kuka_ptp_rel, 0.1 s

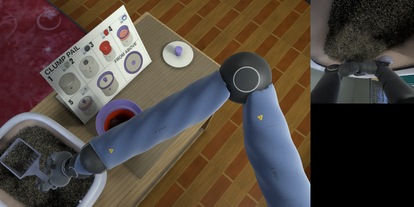R joints 120 19 -121 109 -32 -10 41, 837 143 136, 48 47 -74, -73 68 -4, 0, tips 0 -3 165, 15 -28 115, -15 32 178. Torso joints 531. Base. Camera 444 -28 1173, 30 -26 -92, -65 -76 0

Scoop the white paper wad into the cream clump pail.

PTP_REL {A1 -0.01, A2 0.11, A3 0.15, A4 -0.03, A5 0.07, A6 -0.05, A7 -0.14}
